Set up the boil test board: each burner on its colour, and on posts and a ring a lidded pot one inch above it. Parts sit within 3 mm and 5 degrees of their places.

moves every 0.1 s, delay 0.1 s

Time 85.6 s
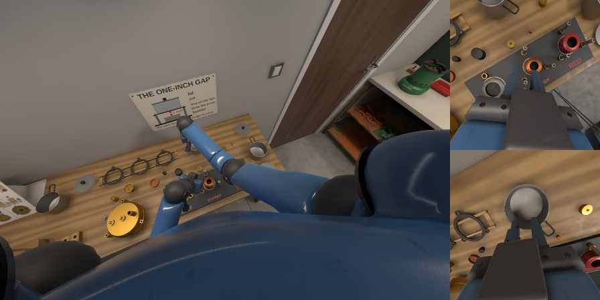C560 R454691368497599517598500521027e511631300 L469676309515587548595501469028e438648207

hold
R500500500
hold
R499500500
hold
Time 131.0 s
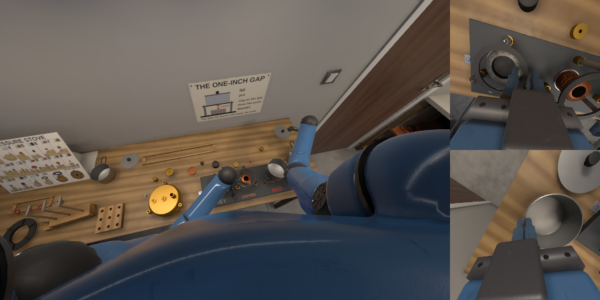C560 R618704364520597487445500416006e571639300 L500702312495598517596501528028e452652241

R496482497499495498500 L498483500
R490471493498490496500 L491484501500498500500
R484461491497484495500 L480489502499494500495
R477455491497477494500 L464491503498489499500
R471452492497471494500 L450492505499486499500
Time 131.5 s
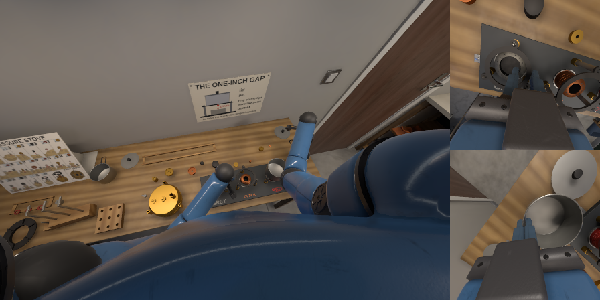C560 R613692362527595488459501409005e566643295 L496696312494599516595501532028e451652241

R466456496498467495500 L442492507499484500500
R462462500499464496500 L439492507498482500500
R460469504499463498500 L438492507499482500500
R460476506499464500500 L438492507500483500500
R458482505499464501500 L438492508500483500500
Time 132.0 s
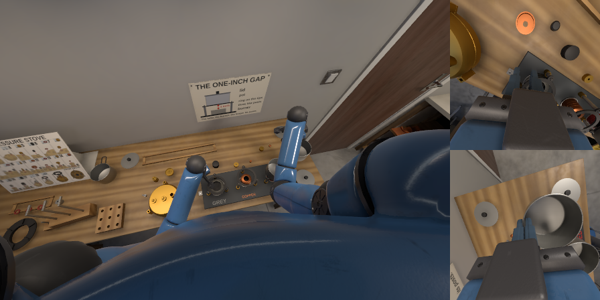C560 R595670360537592508521500402005e557648285 L465691316492599511581500559023e446653235

R457484502499463501500 L438493508500483501500
R455486496499463501500 L437494507501483502500
R453488491500463500500 L436495506502483503500
R452490486501464500500 L436497504502482503500
R451491482501464500500 L436500503501481503500
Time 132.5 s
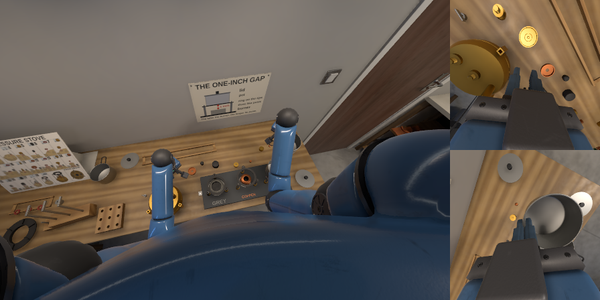C560 R570661360523593529580499439005e552651276 L430688319488599509558500581023e445652238

R450493477501464500500 L436501502501481503500
R450496473501464500500 L436503501501481504500
R452501468500463500500 L435504500501481504500
R456505463499463500500 L436504500501480503500
R460511457497463500500 L436504499500480503500
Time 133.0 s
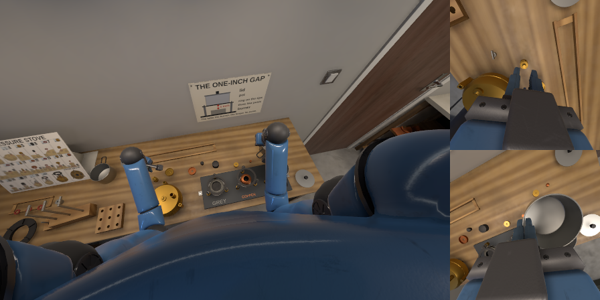C560 R543658346499592539600499505005e551653260 L395689320481598505525500597023e439651247

R465516453496464499500 L436505498500480503500
R471521450495465498500 L436504497500480503500
R476525450494467497500 L436504497500480503500
R483525454494472496500 L437503497500481502500
R489522461495478495500 L438502496500481501500
